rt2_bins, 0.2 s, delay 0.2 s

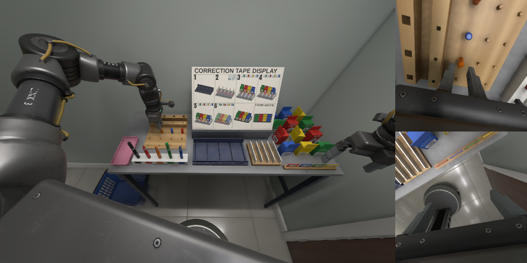R 445 -385 210, 0 0 -100, 0 -100 0, 110. L 548 357 68, 0 0 -100, -96 -27 0, 25. Camera 125 21 597, 63 18 -76, 27 -96 0

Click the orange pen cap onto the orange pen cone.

0 128 128 128 128 128 128 0 128 128 118 128 128 128 198
